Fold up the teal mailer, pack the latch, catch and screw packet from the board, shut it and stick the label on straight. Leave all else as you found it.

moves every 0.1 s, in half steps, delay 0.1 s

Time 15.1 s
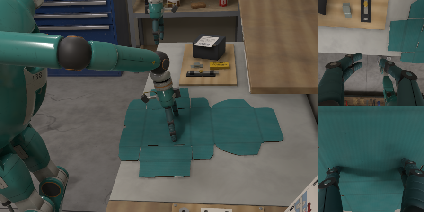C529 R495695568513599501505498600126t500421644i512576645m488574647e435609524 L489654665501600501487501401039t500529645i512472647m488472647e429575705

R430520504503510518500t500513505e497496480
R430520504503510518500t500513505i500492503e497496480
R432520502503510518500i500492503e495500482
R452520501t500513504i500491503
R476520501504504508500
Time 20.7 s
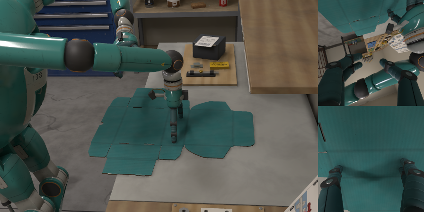C529 R501695565501600501512499599126t500424645i512575646m488575646e436615534 L462646576510537408598478501039t500529645i512472647m488472647e440597698

L499504478473436579500
Rt500511504i500492503m500495502 L508516496477434577500
L507526510482434575500
L501538522484436573500
Rt500512504 L494546532488440571500e490566507
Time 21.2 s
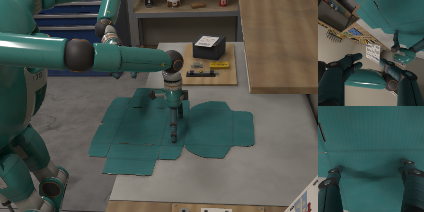C529 R501695565501600501512499599126t500424645i512575646m488574646e436615534 L463651576539537415569549553039t500529645i512472647m488472647e440612698

L486552539492444570500e488562507
L477556545496446566500e488556505
Ri500491502 L469556548500448560500e486552505
Rt500512505i500491503 L461552550503452554500e486548503
L457548550505458548500e484542503
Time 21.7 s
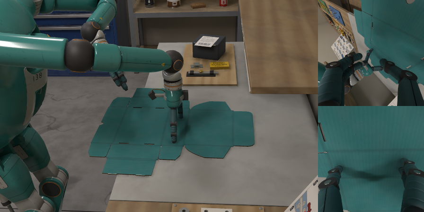C529 R501695565501600501512499599126t500424645i512574646m488574646e436615534 L456665588547560436499573569039t500529645i512472647m488472647e436627700

Rt500513505m500495502 L457544548507462545500e486538503
L457536544508466539500e486534503
L459532542508472533500e486530503
L464526538508476527500e488526503
L470520532509480523500e490520501
